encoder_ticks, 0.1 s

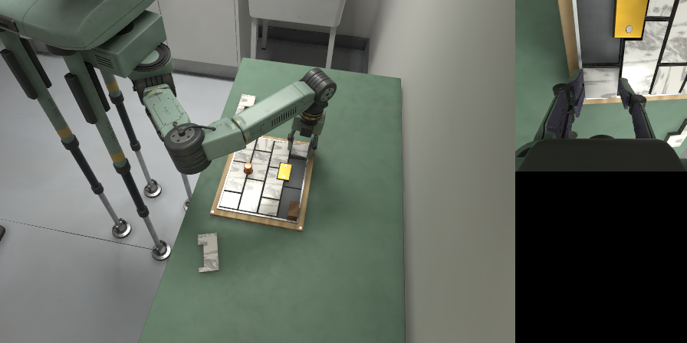R joints 45 102 -81 103 -72 100 -44, 687 62 40, -9 -2 -100, -96 -25 10, 49. Torso joints 592. Base. Camera 901 -680 942, -26 54 -80, 90 44 0
2559,3208,1125,3219,1225,3181,1545,49,592,0,0,2048

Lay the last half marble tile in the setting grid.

2560,3208,1125,3219,1225,3181,1545,64,592,0,0,2048
